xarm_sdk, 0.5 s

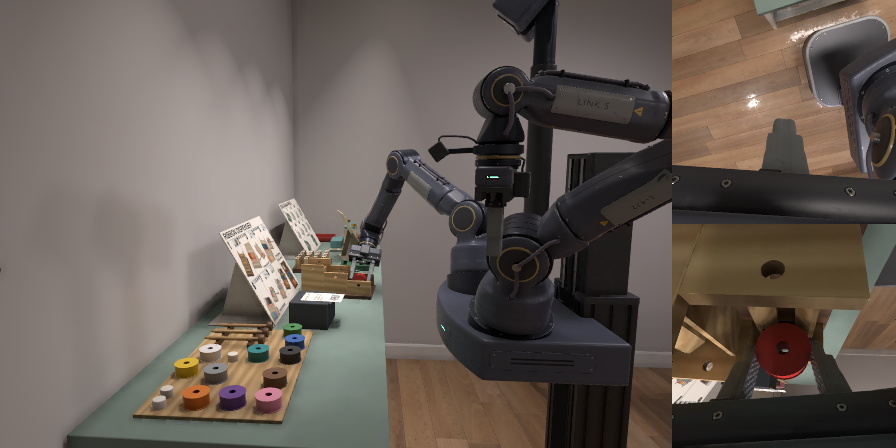R 385 -460 61, 16 70 -70, -99 9 -14, 48. L 152 362 323, 0 0 -100, -34 -94 0, 0. Base. Camera 325 1040 444, 9 -99 -13, -100 -9 0
right.set_servo_cartesian([385.1, -459.7, 61.4, -169.0, 44.8, -87.1])
right.set_gripper_position(375)
left.set_servo_cartesian([151.7, 362.1, 322.8, 179.9, 0.1, -20.1])
left.set_gripper_position(0)
base.move(0.0, 0.0, 0.0)

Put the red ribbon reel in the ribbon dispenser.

right.set_servo_cartesian([385.6, -458.3, 54.0, -168.8, 44.5, -87.4])
right.set_gripper_position(491)
left.set_servo_cartesian([151.8, 362.1, 322.8, 179.9, 0.1, -20.1])
left.set_gripper_position(3)
base.move(0.1, 0.0, 0.0)
